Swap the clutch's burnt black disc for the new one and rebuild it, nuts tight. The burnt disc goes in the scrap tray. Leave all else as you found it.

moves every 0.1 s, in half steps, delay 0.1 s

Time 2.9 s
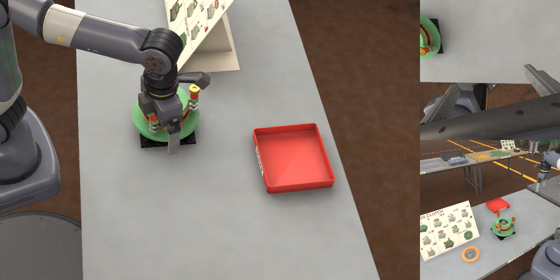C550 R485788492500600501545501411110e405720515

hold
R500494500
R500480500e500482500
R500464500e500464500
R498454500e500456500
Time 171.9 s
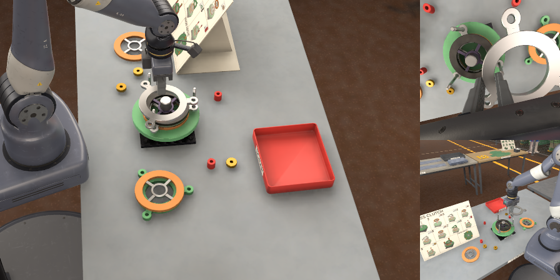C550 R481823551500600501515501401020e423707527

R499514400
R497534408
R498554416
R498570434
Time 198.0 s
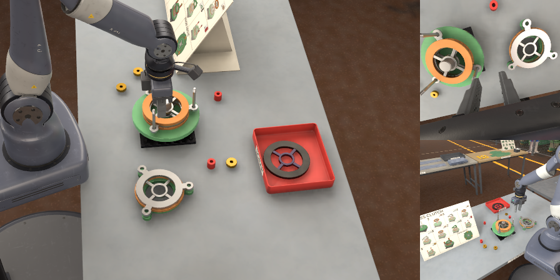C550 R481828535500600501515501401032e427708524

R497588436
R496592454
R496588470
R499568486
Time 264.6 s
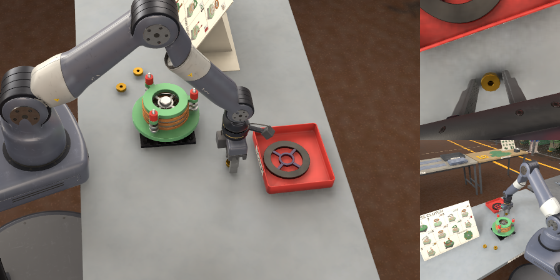C550 R529870536500600500515500401042e480743529

R500498500500500500460
hold
hold
hold
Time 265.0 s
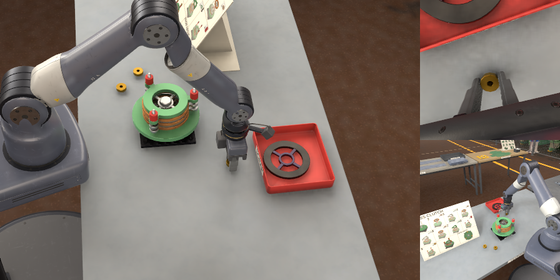C550 R529870536500600500515500401028e480743529

R498496500
R498484500
R498472500
R498468498
R498468498
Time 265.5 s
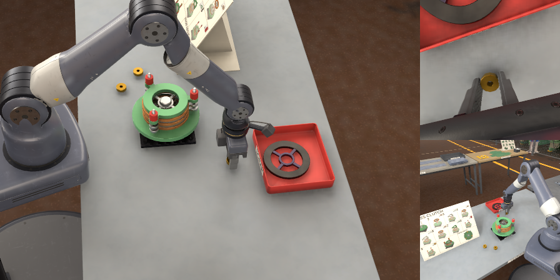C550 R529867536500600500515500401028e478740529

R498480498
R498492500
hold
hold
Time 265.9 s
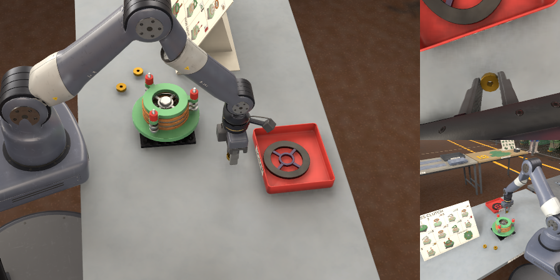C550 R529863536500600500515500401028e477738529

R498488498500498500500
R498474500500494500500
R492450500500486500500
R484430503500476500500
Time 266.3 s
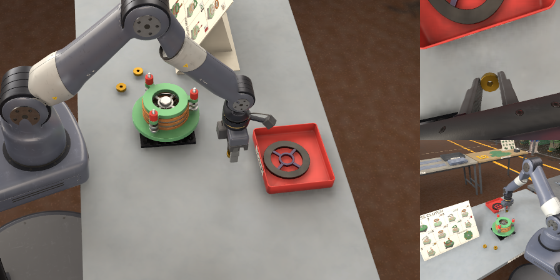C550 R528856536500600500523500403028e474735529

R468418508500468500500
R453416513500462500500
R439422515500458500500
R427428518500454500500
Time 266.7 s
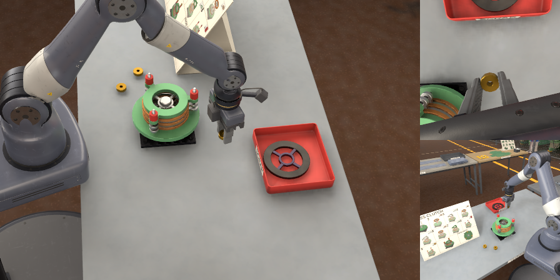C550 R517838539501600500551500414028e459722529

R417438522498450502500
R413448523498450502500
R409456523500452502500
R405462525500452502500
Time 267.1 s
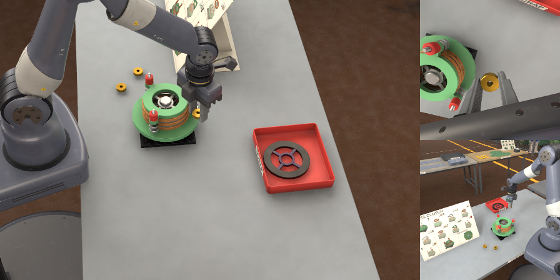C550 R500828543500600500576500435028e440712529

R407472525500456500500
R413486523500462500500
R425506520500468502500
R445522515500476502500
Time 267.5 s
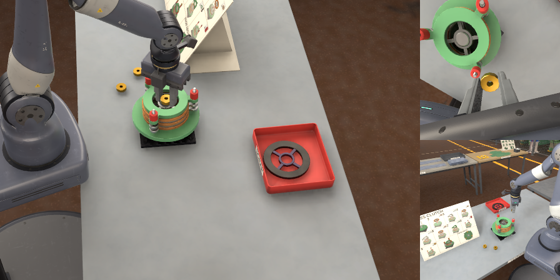C550 R481825549501600500592499461028e425708527

R466532508500484502500
R484532503502490500500
R494524502502494500500
R498514500500496500500
